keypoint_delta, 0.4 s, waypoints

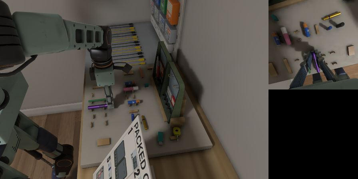R -115 560 537, 1 100 -1, 14 -1 -99, 15. Base. Camera 618, -2 68 73, 100 4 0

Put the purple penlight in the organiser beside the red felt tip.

R507462517533499490530496500 B500500500
